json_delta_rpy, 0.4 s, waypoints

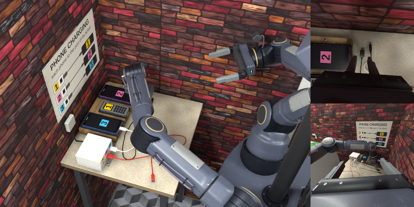R 307 -196 1182, 80 54 -25, 58 -82 7, 110. L 593 -171 896, 5 -31 -95, -99 -17 0, 31. Camera 46 719 1997, 33 -60 -73, -88 -48 0

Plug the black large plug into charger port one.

{"right": {"position": {"x": 0.2, "y": -0.2, "z": -0.2}}, "left": {"position": {"x": 2.3, "y": -9.2, "z": -27.4}, "rotation": {"roll": 0.6, "pitch": -0.1, "yaw": -0.1}, "grip": 0.00}}
